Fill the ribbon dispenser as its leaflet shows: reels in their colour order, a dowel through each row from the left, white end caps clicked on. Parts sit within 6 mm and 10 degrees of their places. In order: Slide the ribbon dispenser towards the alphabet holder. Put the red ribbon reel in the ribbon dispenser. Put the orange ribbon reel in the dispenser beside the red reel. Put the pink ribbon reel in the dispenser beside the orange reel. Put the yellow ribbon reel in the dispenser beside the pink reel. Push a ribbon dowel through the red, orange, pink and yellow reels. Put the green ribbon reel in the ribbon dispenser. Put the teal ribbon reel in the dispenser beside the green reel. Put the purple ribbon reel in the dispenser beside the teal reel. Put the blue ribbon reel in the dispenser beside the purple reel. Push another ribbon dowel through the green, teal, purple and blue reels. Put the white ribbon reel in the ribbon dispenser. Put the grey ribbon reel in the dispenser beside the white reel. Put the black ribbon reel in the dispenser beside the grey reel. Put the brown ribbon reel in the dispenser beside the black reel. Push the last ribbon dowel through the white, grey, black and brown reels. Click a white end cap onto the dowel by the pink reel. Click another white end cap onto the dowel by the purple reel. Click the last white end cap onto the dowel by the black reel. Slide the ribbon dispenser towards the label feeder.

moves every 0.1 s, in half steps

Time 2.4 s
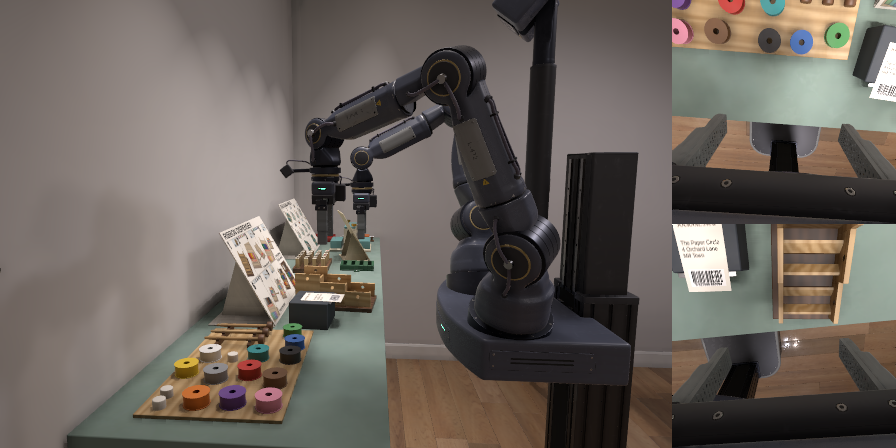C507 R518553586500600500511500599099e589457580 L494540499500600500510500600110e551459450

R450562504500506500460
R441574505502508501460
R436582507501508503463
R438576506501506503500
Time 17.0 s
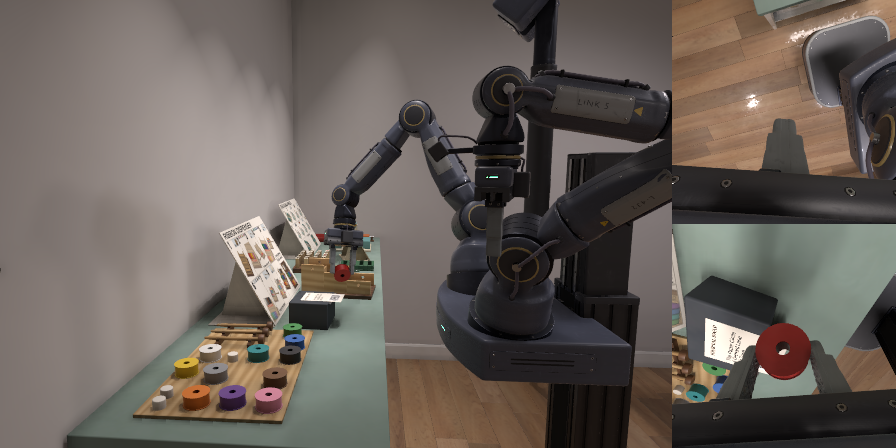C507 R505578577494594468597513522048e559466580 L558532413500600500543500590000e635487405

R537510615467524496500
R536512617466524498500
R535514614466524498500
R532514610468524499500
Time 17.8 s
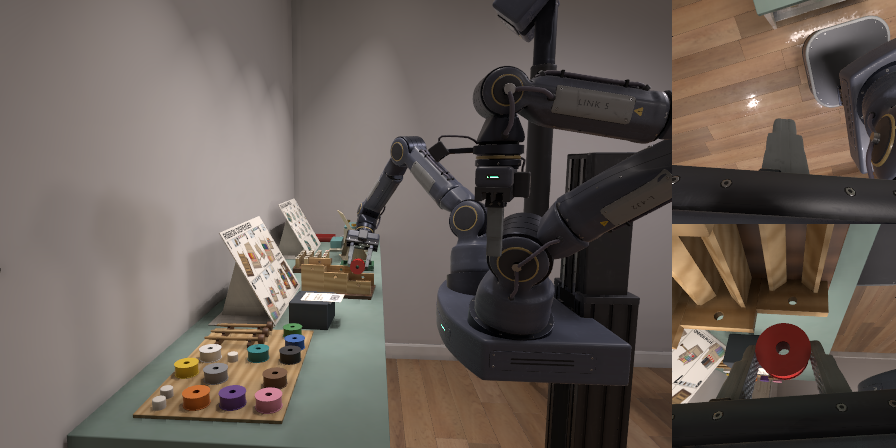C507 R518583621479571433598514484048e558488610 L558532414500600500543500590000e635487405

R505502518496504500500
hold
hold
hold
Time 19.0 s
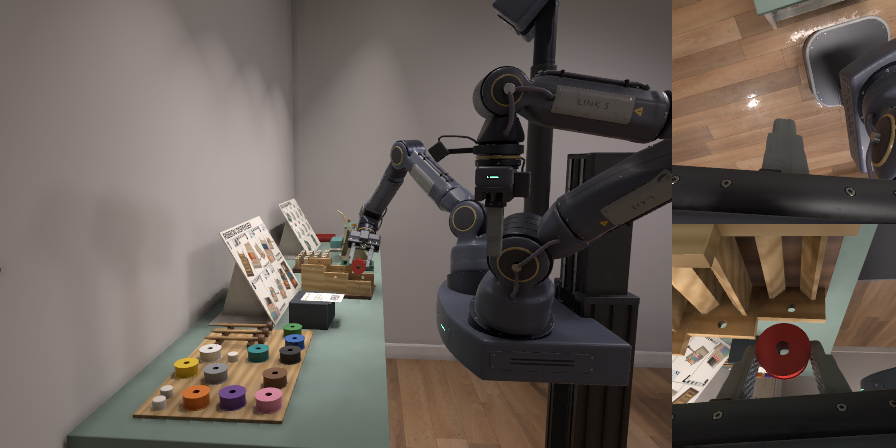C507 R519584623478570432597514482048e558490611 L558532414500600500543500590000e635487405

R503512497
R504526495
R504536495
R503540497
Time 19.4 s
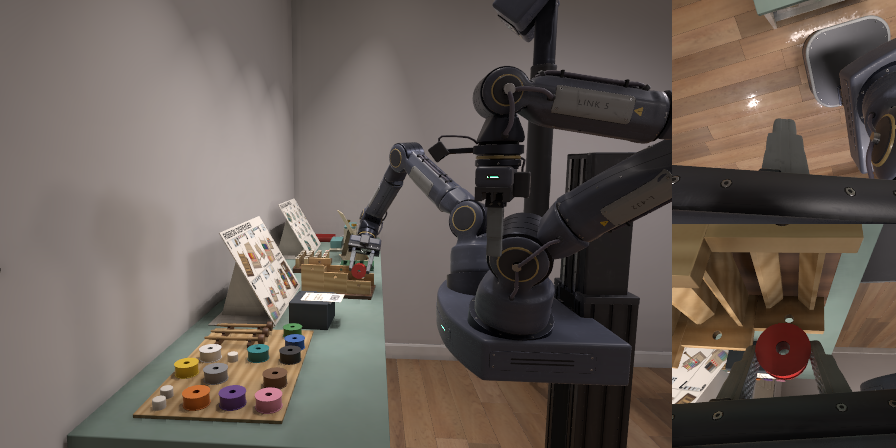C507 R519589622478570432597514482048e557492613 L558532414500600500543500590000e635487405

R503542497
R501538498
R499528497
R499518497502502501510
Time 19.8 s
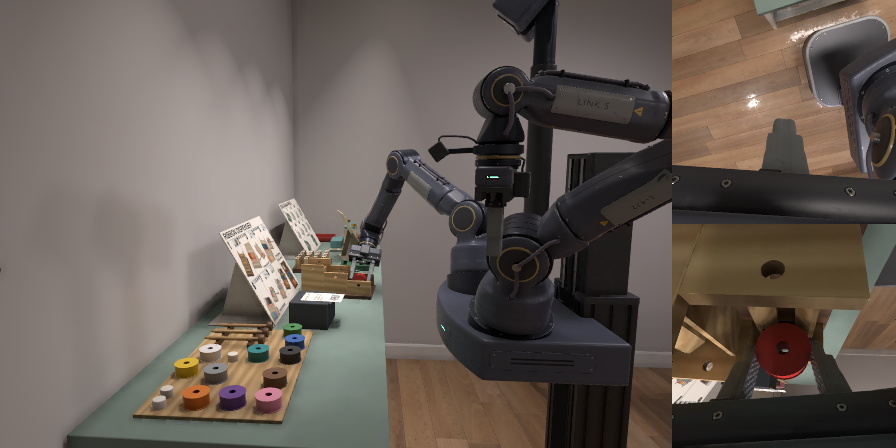C507 R519597622478570432597514482048e555497615 L558532414500600500543500590000e635487405

R501508498502502501508
R502502496500500500500
R501500498
hold
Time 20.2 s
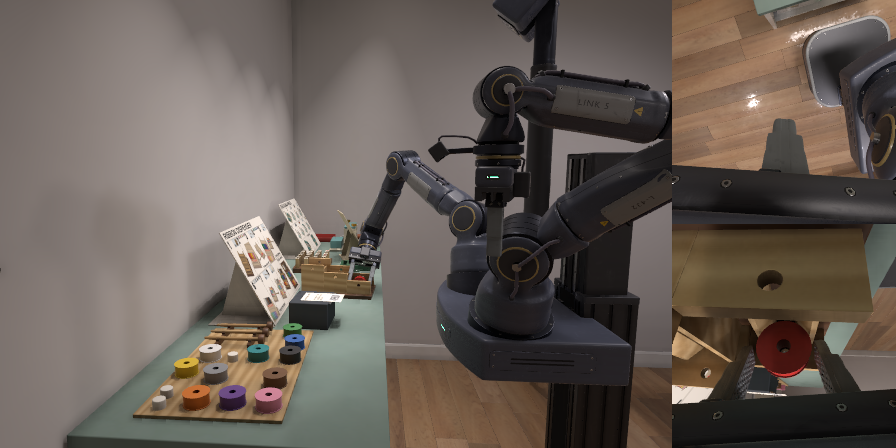C507 R519598621477570432597514481057e555498615 L558532414500600500543500590000e635487405

hold
hold
hold
R504478500
R508456501
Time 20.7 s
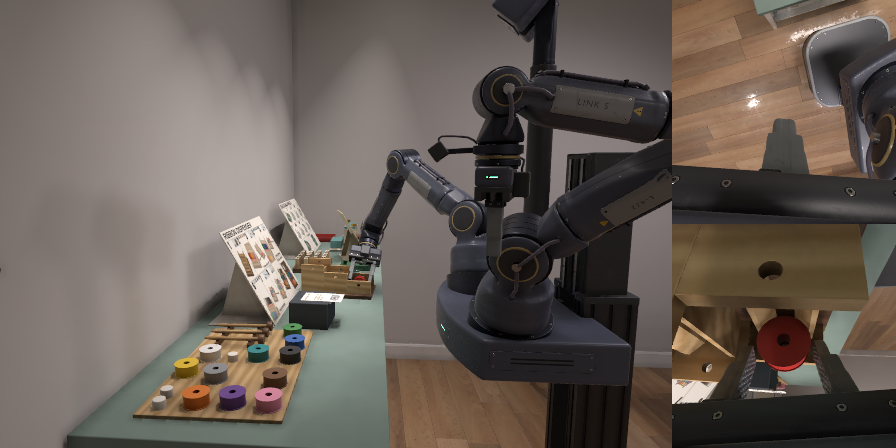C507 R520595622477570432597514481056e555497615 L558532414500600500543500590000e635487405

R509426500502498501500
R505406489504494500500
R488418453513484499500
R470448415522474499500
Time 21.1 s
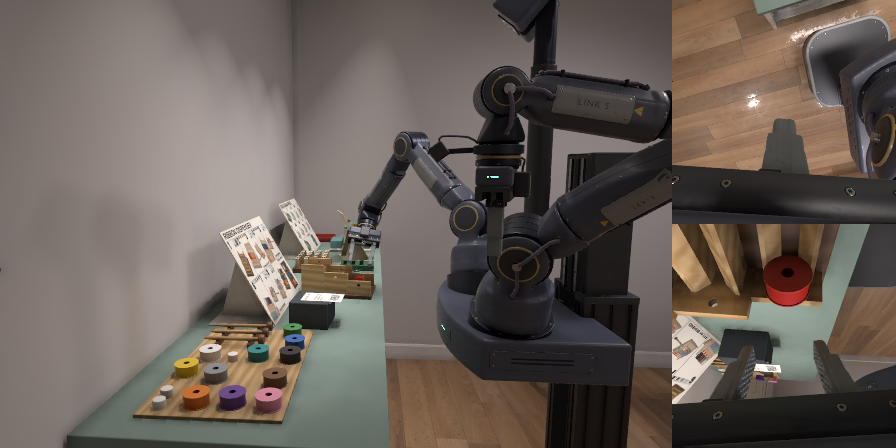C507 R519580618481573435598515488056e560483607 L559532414500600500543500590000e635487405

R456472391527468499500
R454488388529466500500
R452494387528466501500
R452496387527466503500
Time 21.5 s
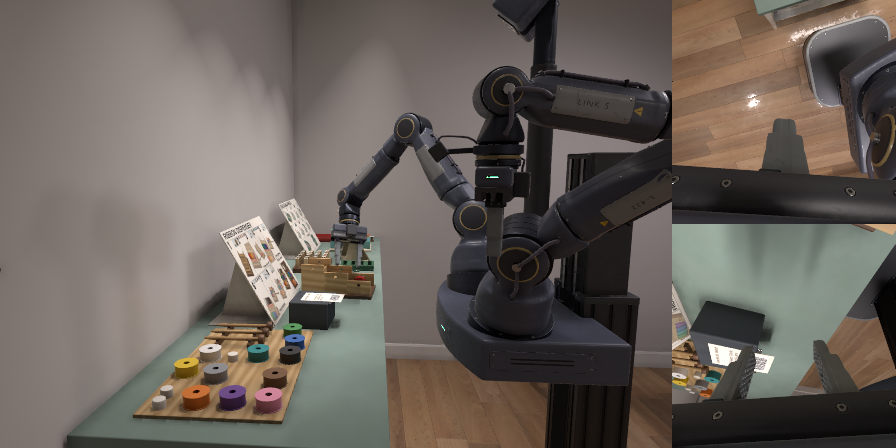C507 R508576591497587451597514519056e558472592 L558532413500600500543500590000e635487405

R454498388527466508500
R453498385527466508500
R453498389526468510500
R451500389526468511500
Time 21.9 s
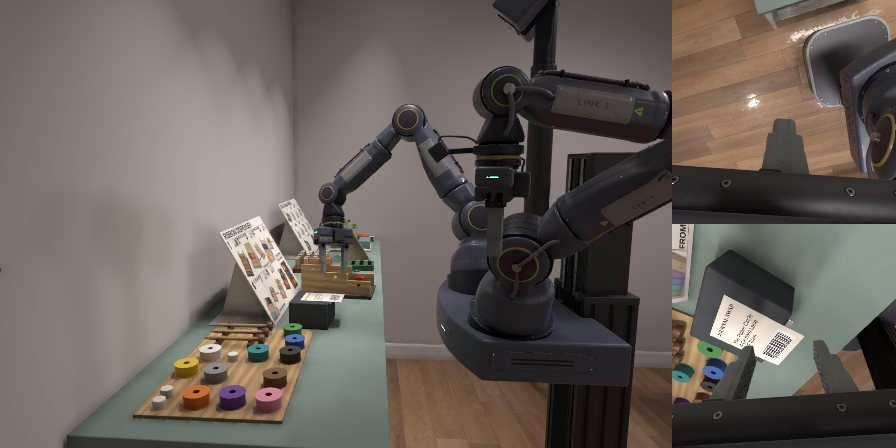C507 R497576566502595470588513545056e554468578 L558532413500600500543500590000e635487405

R450500386527468514500
R451502384527468514500
R452506387524468515500
R452508387522468519500
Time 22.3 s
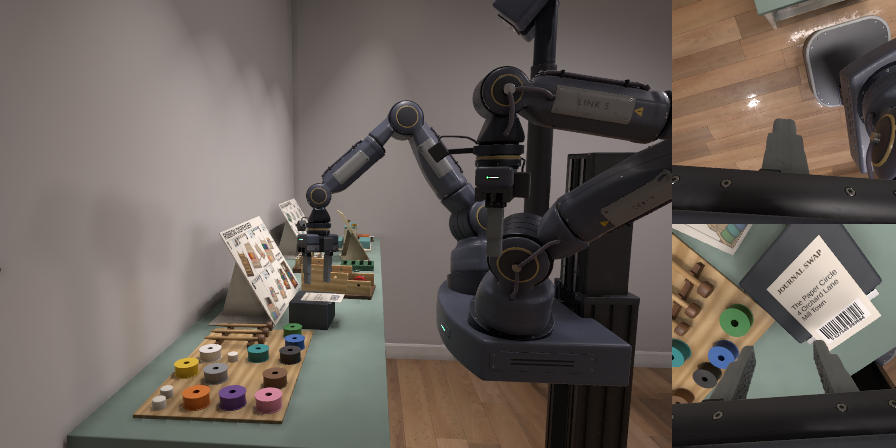C507 R485577541496599489573510568056e547468561 L558532413500600500543500590000e635487405

R451508384522468520500
R450508386522468520500
R451510389519468522500
R451512384518468523500
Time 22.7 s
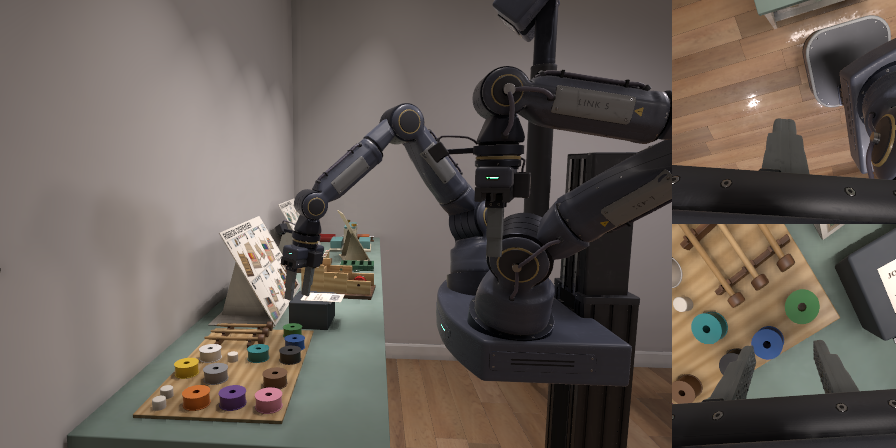C507 R474580516482598502553508585056e542472539 L558532413500600500543500590000e635487405

R449514383517468525500
R448514385515468526500
R448514385514468528500
R448514385512468527500
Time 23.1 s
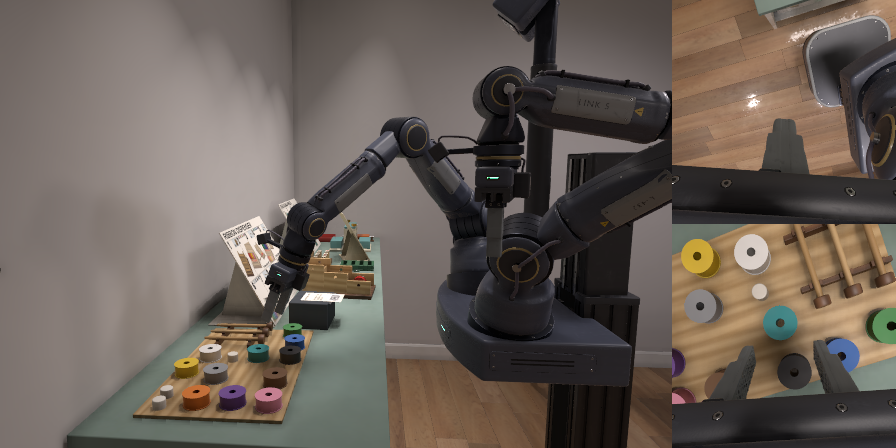C507 R462583489462592507529504596056e540482517 L558532413500600500543500590000e635487405

R447516382509468528500
R446518384509468530500
R448518385506468531500
R446518384504468530500
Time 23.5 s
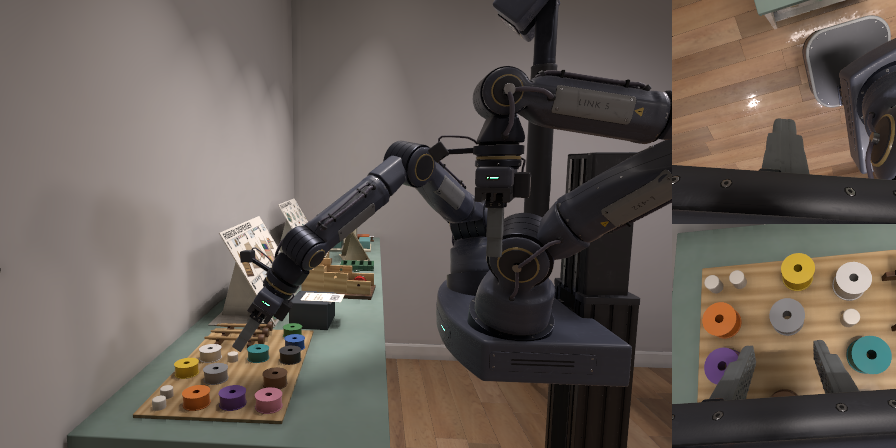C507 R450588463442582501504501600056e540497500 L558532413500600500543500590000e635487405

R452516400503474528500
R458514411500476524500
R470508439498482519500
R479504464499488513500
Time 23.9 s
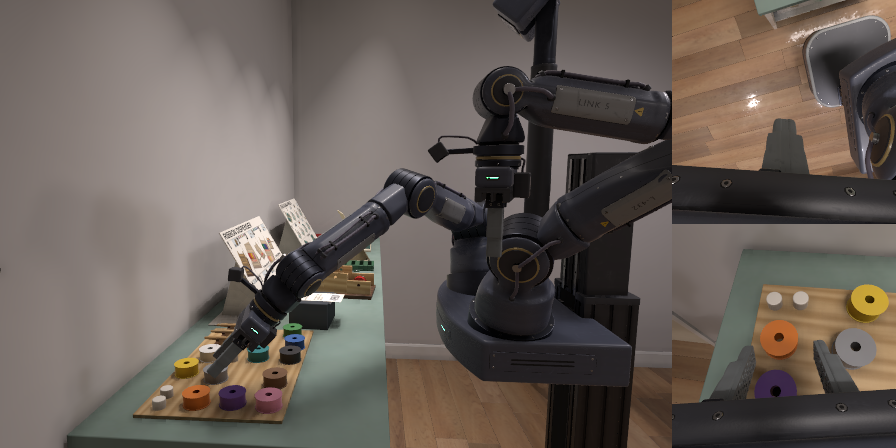C507 R442591446431572492488500599056e540513492 L558532413500600500543500590000e635487405

R489500484
hold
hold
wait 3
R500498504
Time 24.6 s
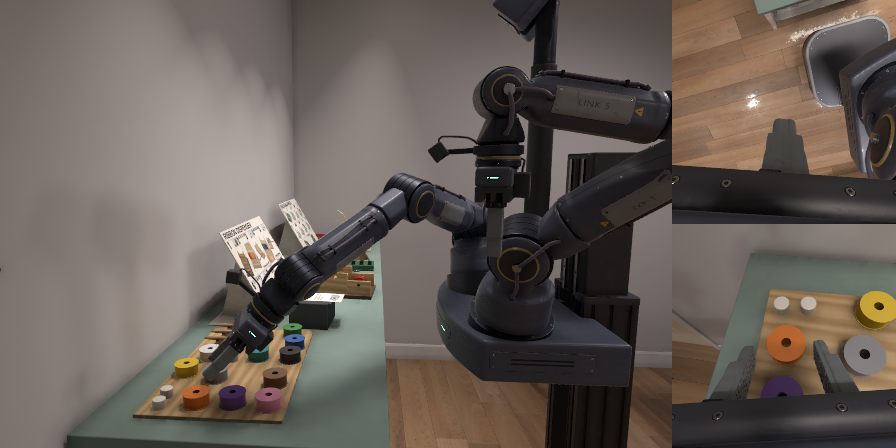C507 R441591445430571491487500599056e539515492 L558532413500600500543500590000e635487405

R501496507
hold
hold
hold
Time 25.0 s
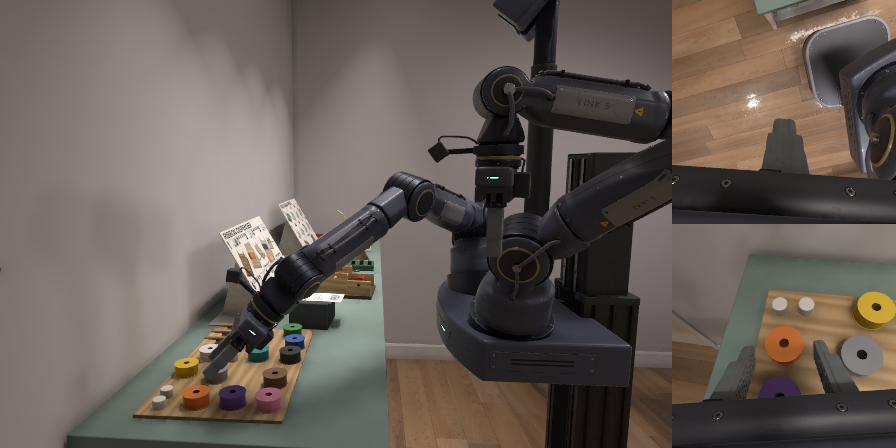C507 R441590445430571491487500599056e539515492 L558532413500600500543500590000e635487405

R496514500
R489530500499500502500
R485542500
R483542499
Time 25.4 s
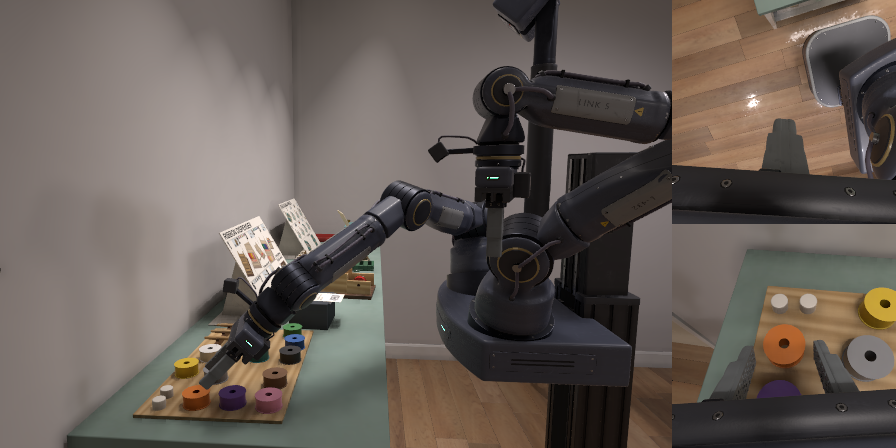C507 R438596445430570491487500599056e537521492 L558532413500600500543500590000e635487405

R484540497
R487532499
R489526500
R491520500
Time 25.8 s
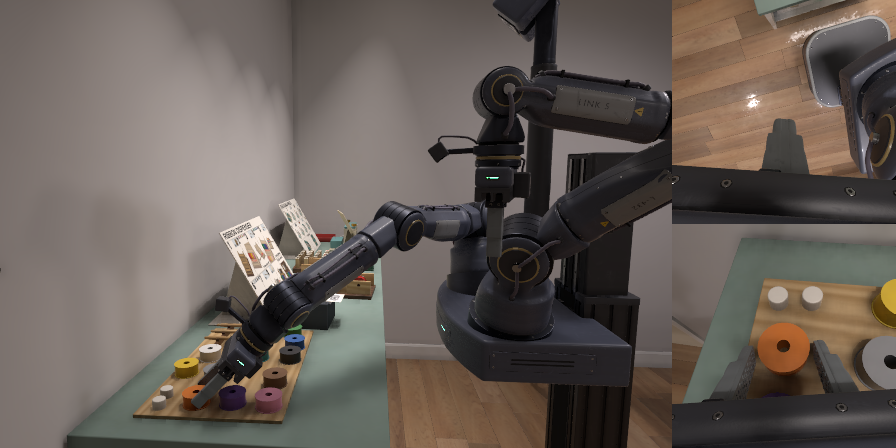C507 R435604444430570491487500599056e534532493 L558532413500600500543500590000e635487405

R497510501
R502502501
R502498501
R502498501500500500460
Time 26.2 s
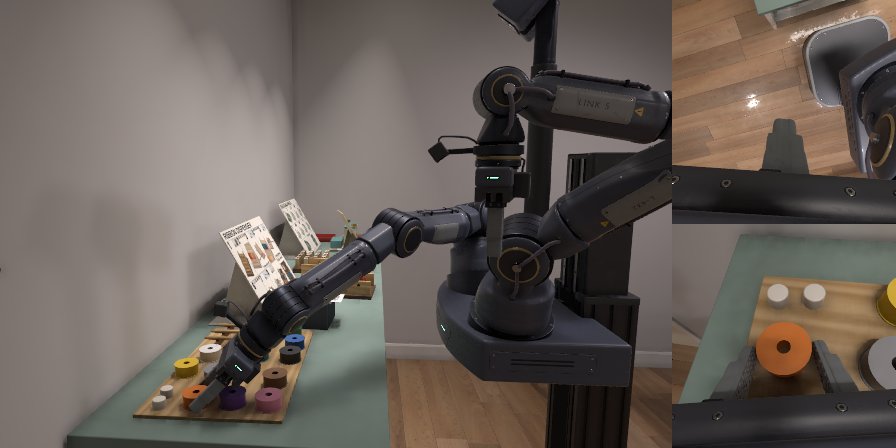C507 R434606444430570491487500599056e533535494 L558532413500600500543500590000e635487405

R501498503498500499460
R501500503498500499460
R501498503500500500460
R504498502500500500490
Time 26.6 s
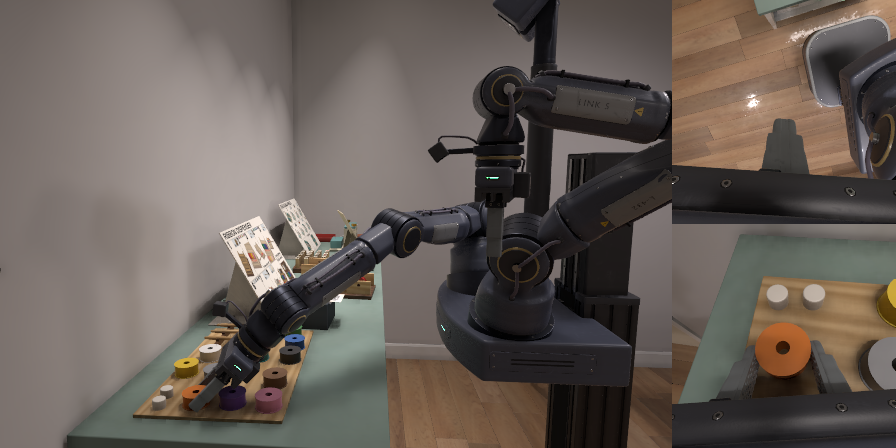C507 R434606444430571491487500599048e533535494 L558532413500600500543500590000e635487405

R504498502500500500490
R504498502500500500490
hold
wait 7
R504480500
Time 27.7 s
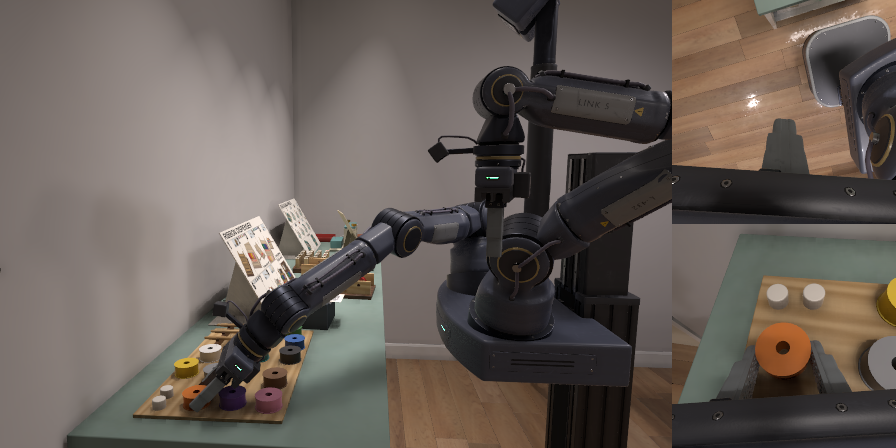C507 R434606444430571491487500599048e533535494 L558532413500600500543500590000e635487405

R505458502
R510430513501504498500
R519418530501508494500
R536422562500516485500
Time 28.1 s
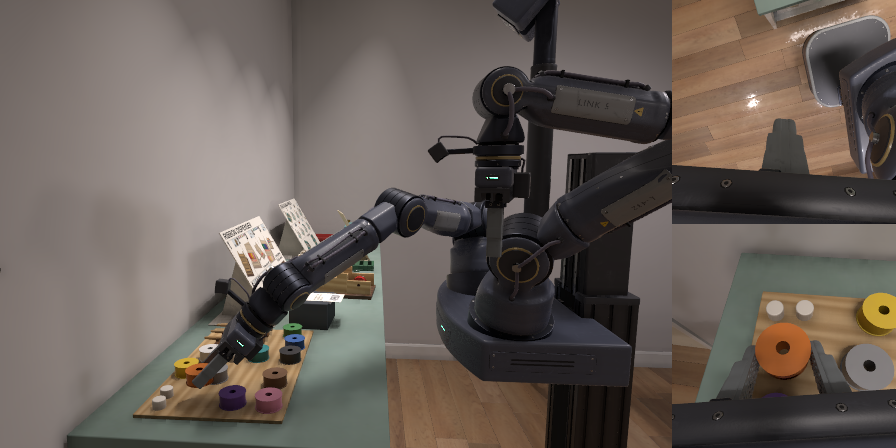C507 R435596446430571492489500599048e535520494 L558532413500600500543500590000e635487405

R553442592499522478500
R562464606498526475500
R569474611497530472500
R569480616495530472500
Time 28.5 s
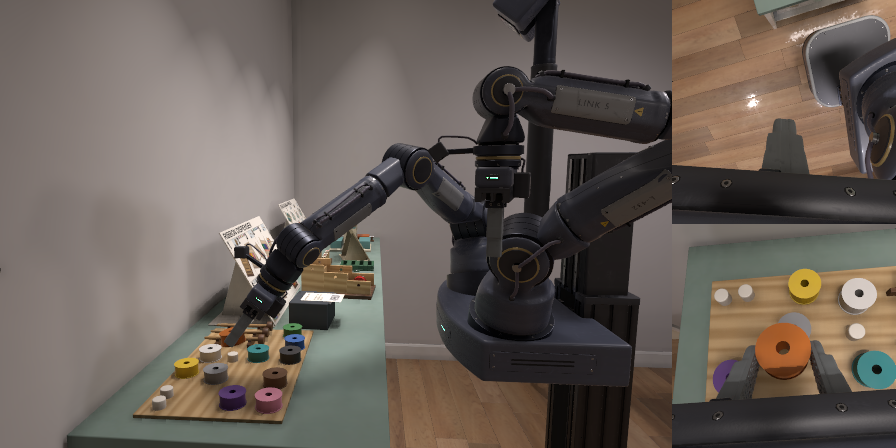C507 R449584468444583503509503600048e540496502 L558532413500600500543500590000e635487405

R569480616493530471500
R565482614492530473500
R564480612490530474500
R565482614488530473500
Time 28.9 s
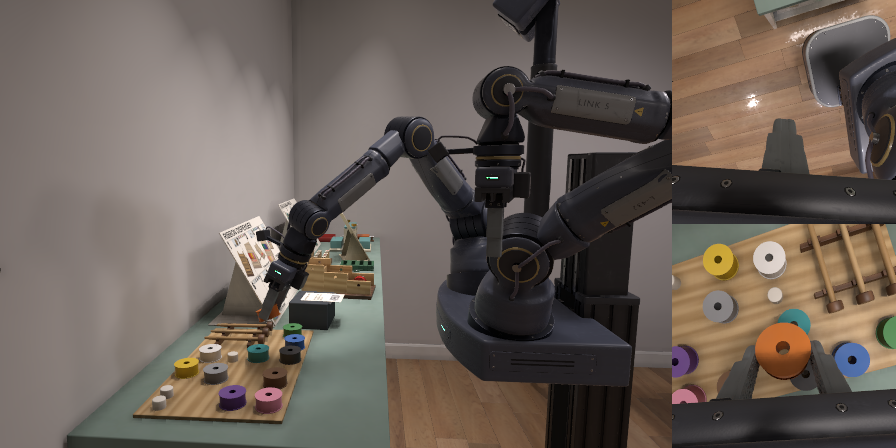C507 R463580492463592507531506595048e543480517 L558532413500600500543500590000e635487405

R564486616487530475500
R561488614486530476500
R558490616485530476500
R557492617482530477500
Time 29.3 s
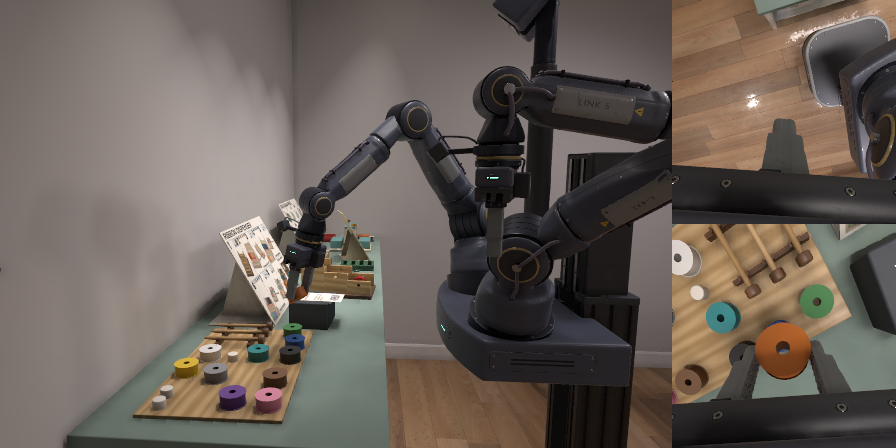C507 R477577516481598502552509585048e545470536 L558532413500600500543500590000e635487405

R556496617481530478500
R552496615480530480500
R551498612480530480500
R550500614478530481500
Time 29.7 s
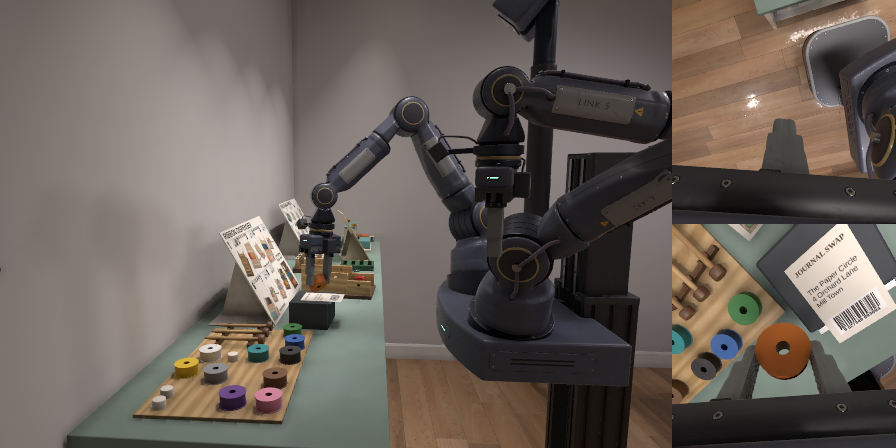C507 R489576541495599490572511569048e549466558 L558532413500600500543500590000e635487405

R547502611477530483500
R546502612478532486500
R546504614477532488500
R546506614474530489500
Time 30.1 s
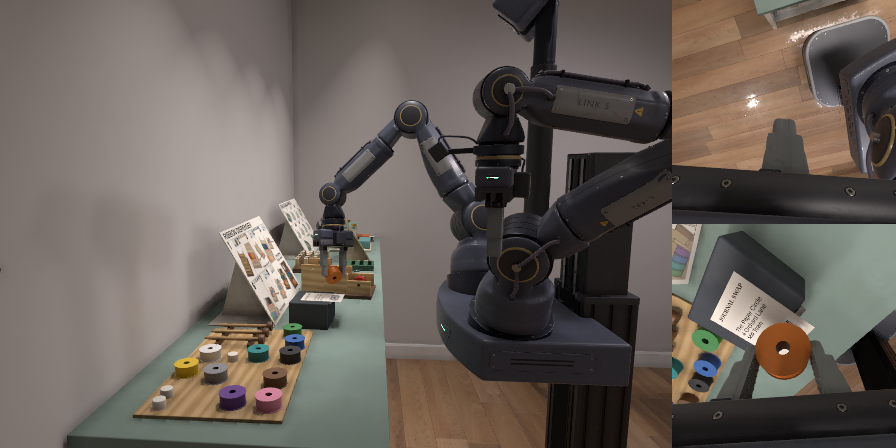C507 R499577565501596472587513548048e554466575 L558532413500600500543500590000e635487405

R543506611474530490500
R540508612475530491500
R540510612475532493500
R541510610474532495500
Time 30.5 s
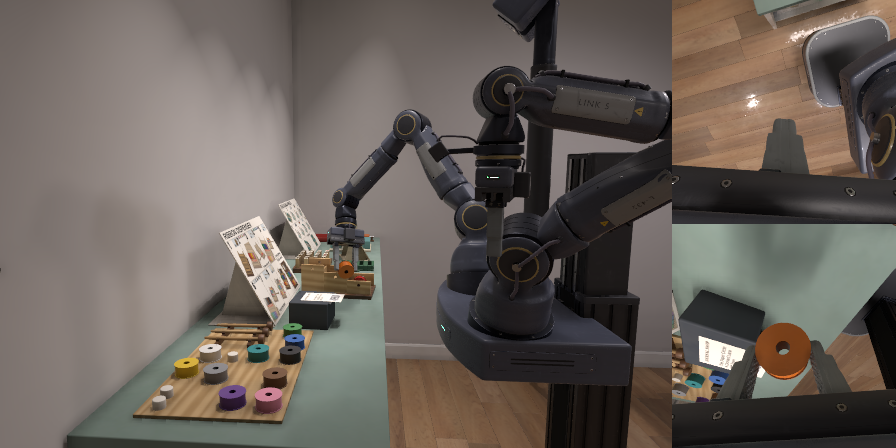C507 R508579589498589454596515524048e557471589 L558532413500600500543500590000e635487405

R540510612474532495500
R536512610473530497500
R536514610474530499500
R533512598478528501500
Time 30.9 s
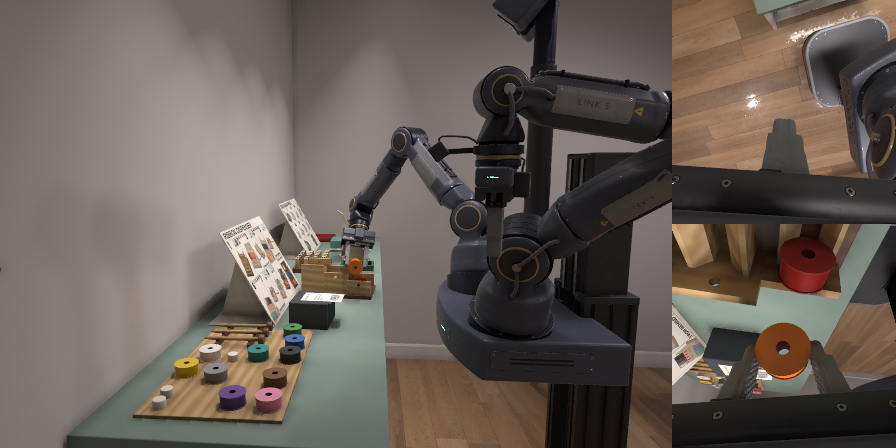C507 R516582614487578438599515497048e557482604 L558532414500600500543500590000e635487405

R528508580480524500500
R520506555487516501500
R512504536491510500500
R508502517496506500500
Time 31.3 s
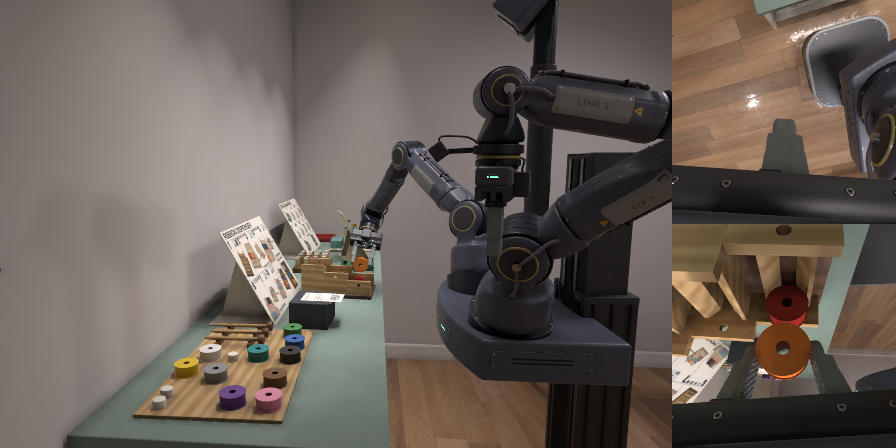C507 R521583627478570432597514483048e559491613 L558532414500600500543500590000e635487405

hold
hold
hold
hold
R500498500
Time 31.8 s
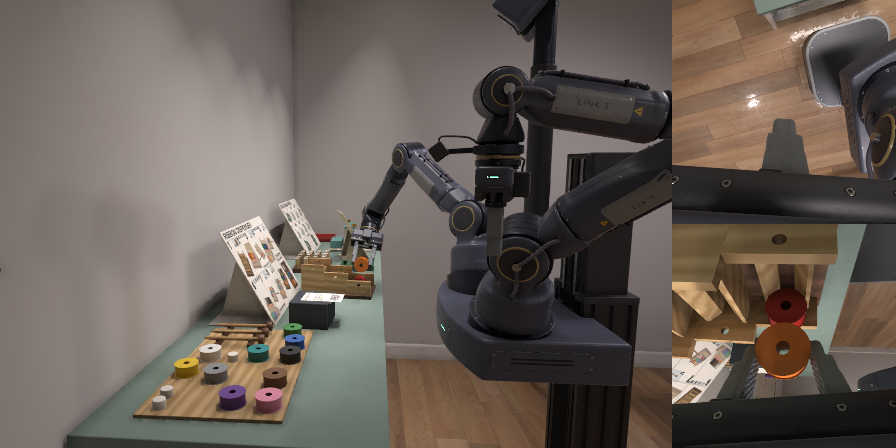C507 R522583628477570432597514481048e559491614 L558532414500600500543500590000e635487405

R498506499
R496518498
R496532498
R498540499502500501500
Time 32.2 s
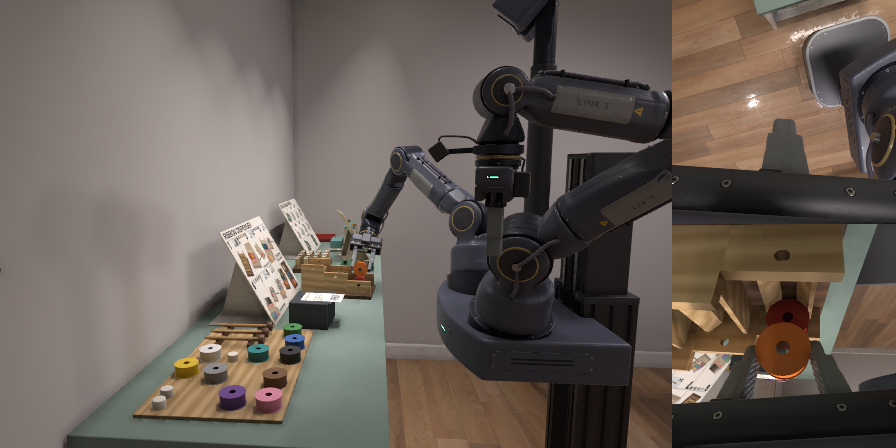C507 R521589628477570432597514482048e558494615 L558532414500600500543500590000e635487405

R499544497
R499542497
R501534498
R501524498
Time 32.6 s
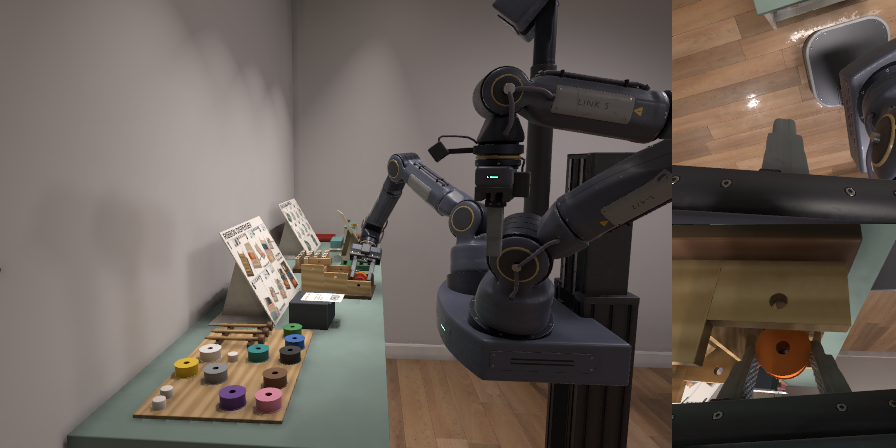C507 R520597628477570432597514482048e556500617 L558532414500600500543500590000e635487405

R502512496500500500510
R502506496500500500508
hold
hold
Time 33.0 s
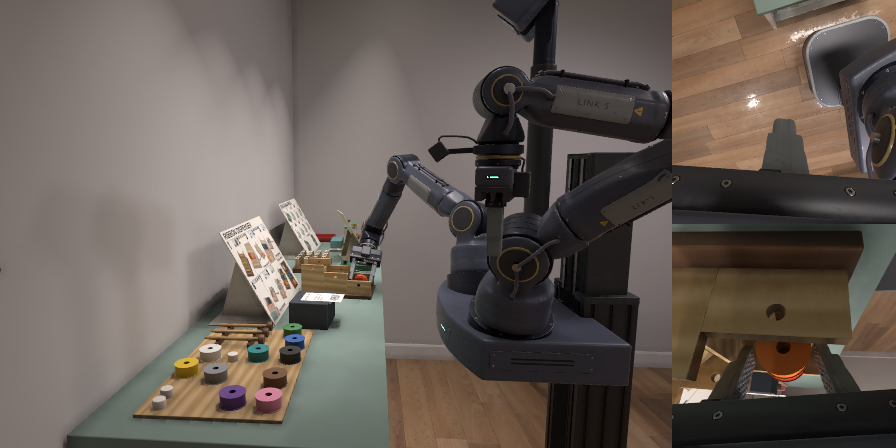C507 R520599627477570432597514482058e556501617 L558532414500600500543500590000e635487405

R500498500
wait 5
R501498498
R500498496
hold
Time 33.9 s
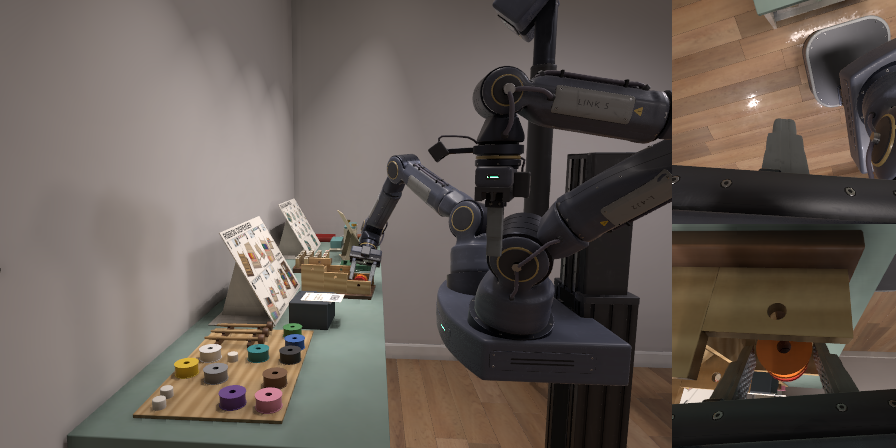C507 R520598627477570432597514482056e556501617 L558532414500600500543500590000e635487405

hold
hold
R504480502
R507456503
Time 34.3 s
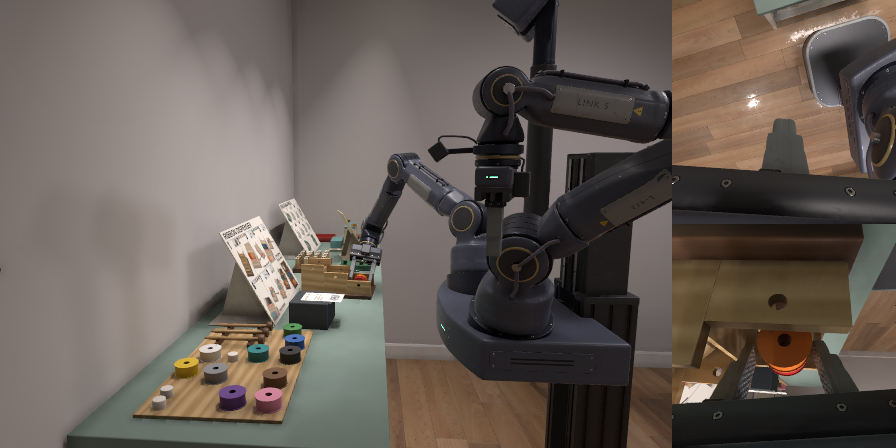C507 R521596627477570433597514482056e556500617 L558532414500600500543500590000e635487405

R509426500503498499500
R508410486505494498500
R498426446513486499500
R487456407521478498500
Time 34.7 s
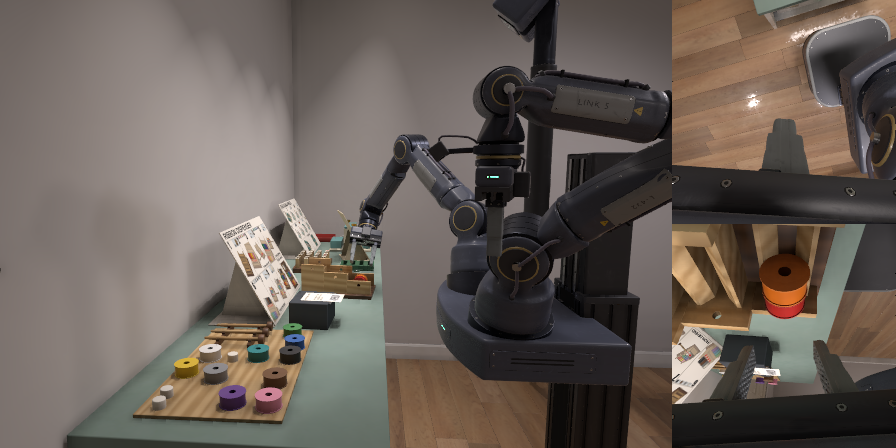C507 R520580620482575437598515490056e560485609 L558532414500600500543500590000e635487405

R478482387527472499500
R473500383529472500500
R472506380528472501500
R473506379528472501500
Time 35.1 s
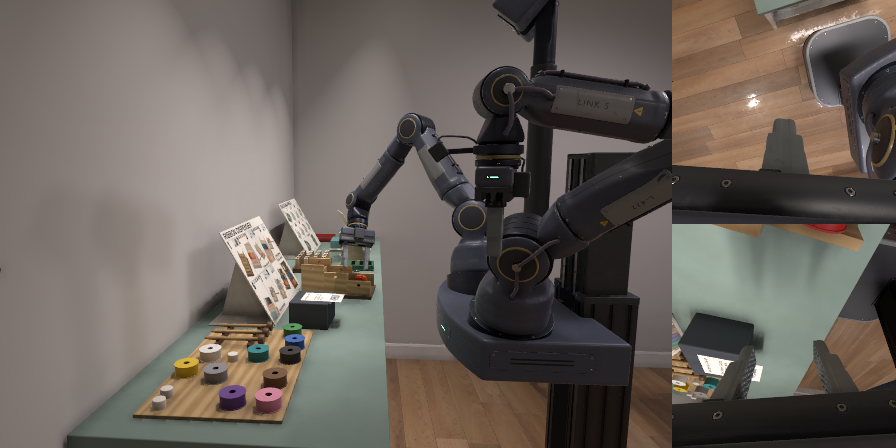C507 R514580594494587452598514514056e561472594 L558532413500600500543500590000e635487405

R473508383527474503500
R473508379528472506500
R472506380527472508500
R472506380526472510500e477482424
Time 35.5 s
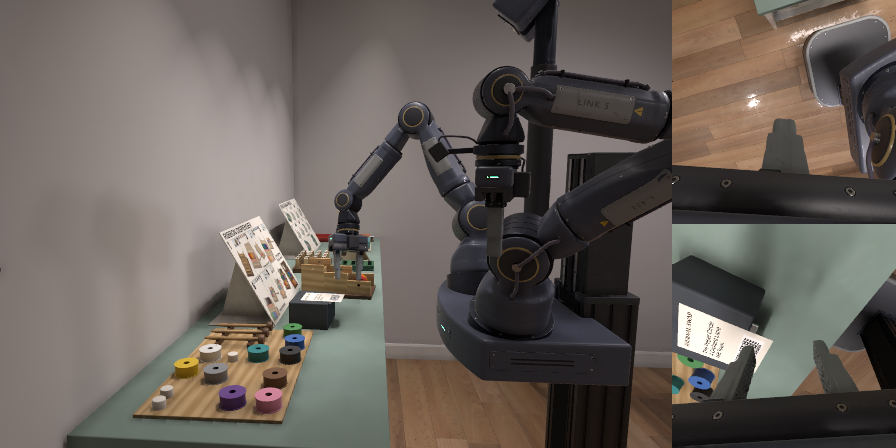C507 R507582567499596471592513537056e559466580 L558532413500600500543500590000e635487405

R473508383526474510500
R473508383526474511500
R472508380525474513500
R471508378525474513500
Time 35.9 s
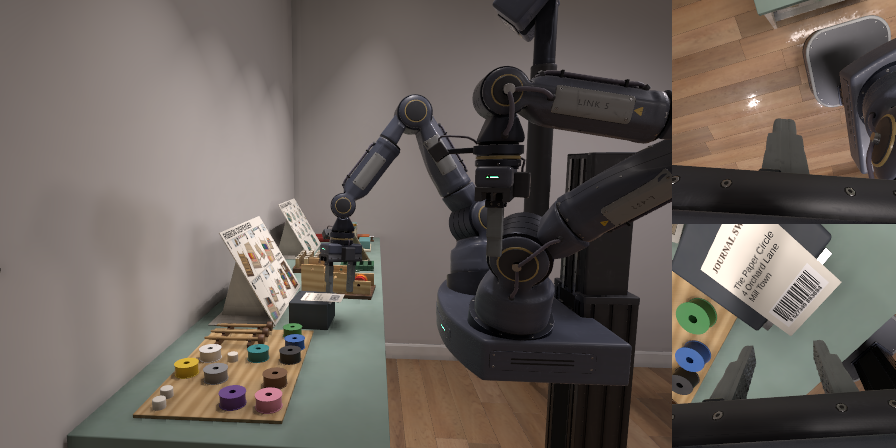C507 R501584541495599490582510557056e552464560 L558532413500600500543500590000e635487405

R472506380524474515500
R472506380523474517500
R471508382522474519500
R472508380522474519500
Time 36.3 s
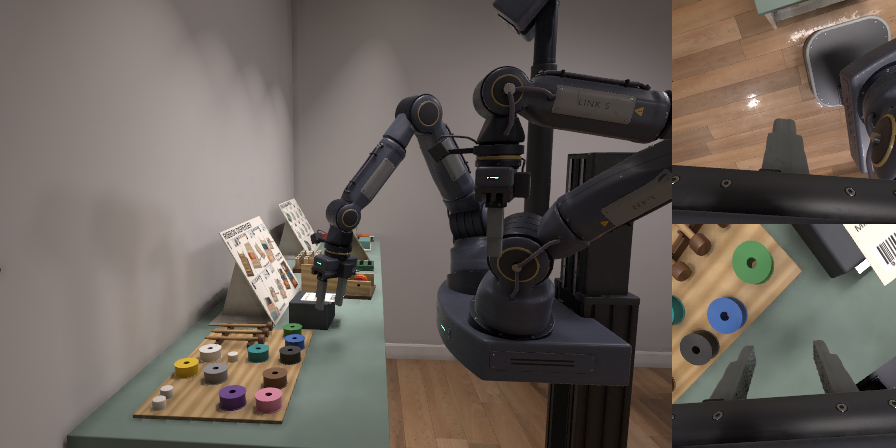C507 R494586515483598506568507573056e551467532 L558532413500600500543500590000e635487405

R473508379522474520500
R472508376521474522500
R470508380518474523500
R469508377518474523500
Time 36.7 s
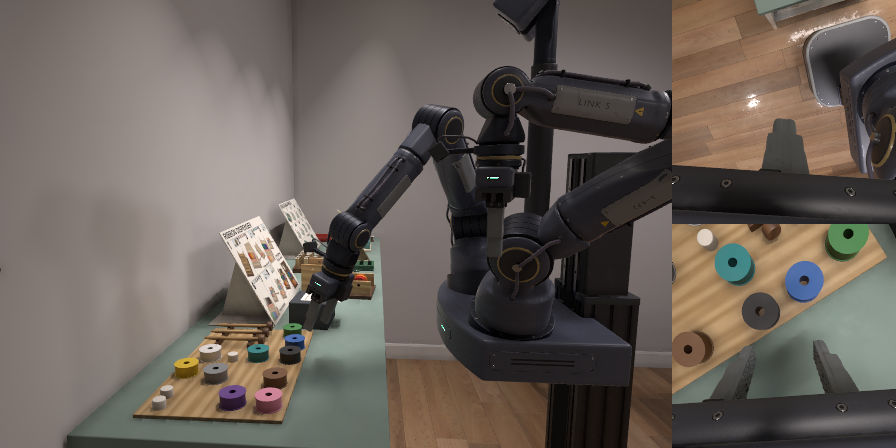C507 R487588488465592516551504586056e557477505 L558532413500600500543500590000e635487405

R469506377517474525500
R471506378515474526500
R469508372514472528500
R469508377512474527500
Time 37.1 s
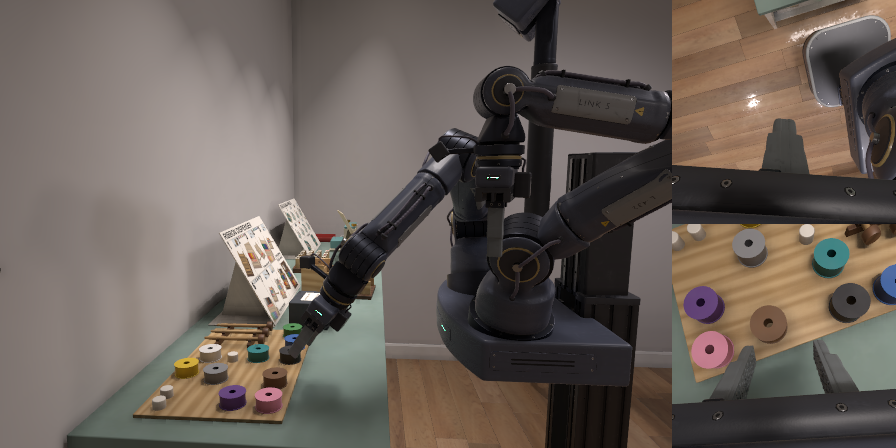C507 R480590460445582518532501595056e565493486 L558532413500600500543500590000e635487405

R473506389508476526500
R475504408507480523500
R481504430503486517500
R487502459501492512500
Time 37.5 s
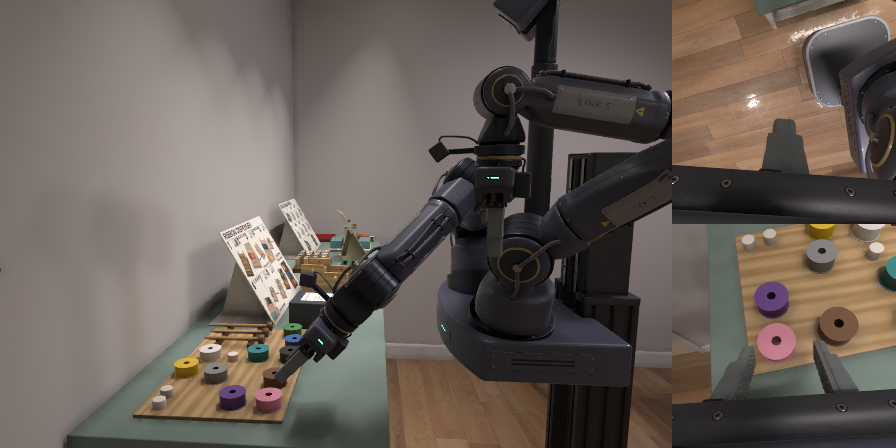C507 R475591442432572514520500598056e568509477 L558532413500600500543500590000e635487405

R493500482
R498498495499498502500
hold
hold
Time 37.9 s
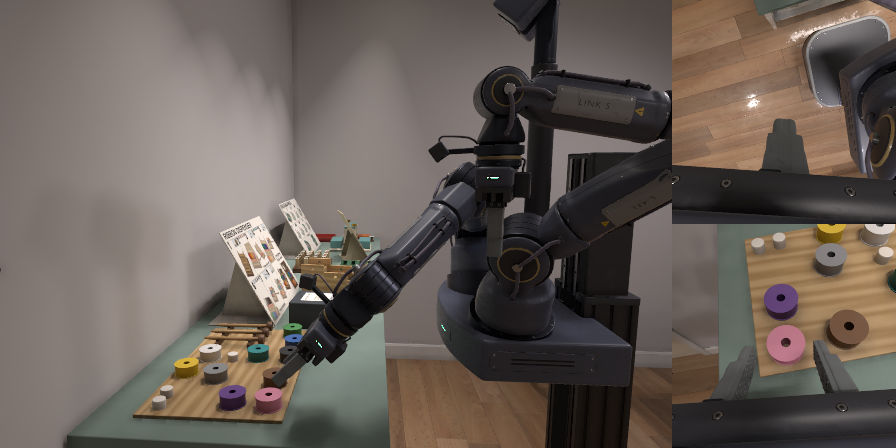C507 R474591440431571513519500598056e568511476 L558532413500600500543500590000e635487405

R501500503
hold
R500500504
R499500506
hold
